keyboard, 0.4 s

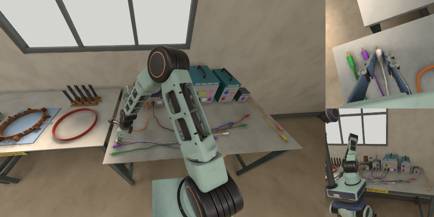R -295 677 360, -42 91 -2, -3 1 100, 26. Base. Head -4 46. Camera 1481, 0 72 70, 100 0 0

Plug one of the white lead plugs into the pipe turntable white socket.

> x26
